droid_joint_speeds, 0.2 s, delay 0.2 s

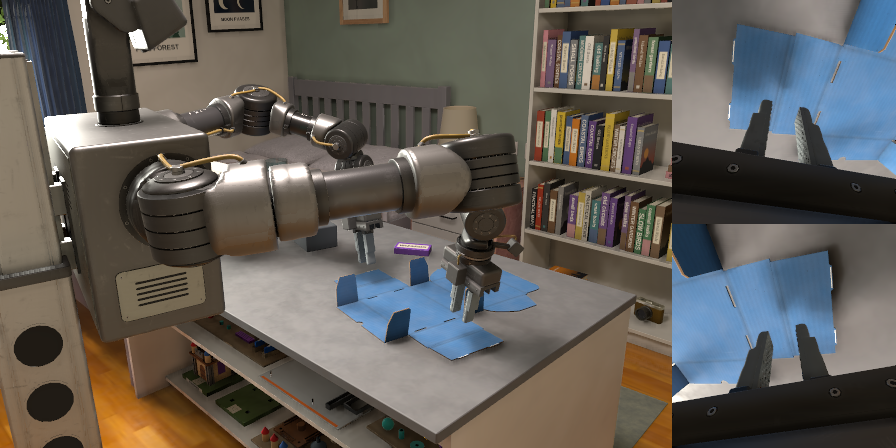R joints 95 22 -108 80 -65 14 -31, 599 -157 680, 0 21 -98, 1 -98 -21, 26. L joints 97 25 -111 83 -62 14 -30, 595 180 678, 1 -21 -98, 1 -98 21, 26. Torso joints 506. Base. Camera -112 -973 1209, 45 83 -31, 87 -49 -3

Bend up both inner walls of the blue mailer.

[0.02, -0.12, -0.27, -0.12, -0.16, -0.12, -0.04, 0.46, 0.01, -0.12, -0.24, -0.17, -0.18, -0.09, -0.14, 0.45, -0.007, 0.000, 0.000, 0.00]
